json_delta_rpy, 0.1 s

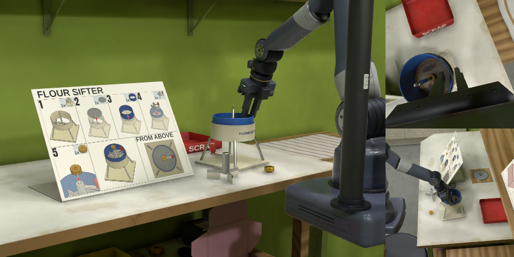R 516 36 156, 40 3 -92, 10 -100 1, 26. Base. Camera -968 1071 408, 86 -48 -16, -49 -87 1

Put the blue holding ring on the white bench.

{"arm": {"position": {"x": 0.4, "y": 0.4, "z": 0.3}, "grip": 0.00}}
